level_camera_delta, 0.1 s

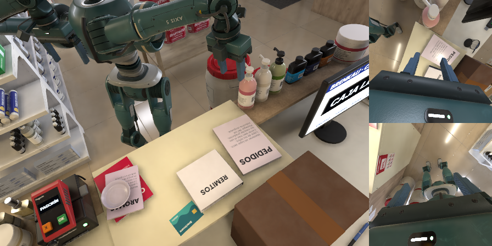R -442 395 642, 0 100 0, -96 0 27, 110. L 83 426 520, 14 99 3, 69 -7 -72, 52. Camera 656, -10 77 63, 99 13 0

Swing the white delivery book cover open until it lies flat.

R500500500 L475518452507533493494
